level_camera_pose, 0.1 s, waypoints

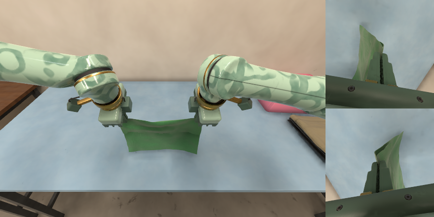R 118 326 312, 1 94 35, 1 35 -94, 2. L -130 326 311, 1 93 36, -1 -36 93, 2. Base. Head 0 42. Camera 551, 0 67 74, 100 0 0
R529581328501594535501535406002 L468581328501593536499464593002 B500500500 E500500

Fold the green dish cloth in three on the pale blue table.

R530579328501593537501537407002 L468579328501593537499463593001 E500499
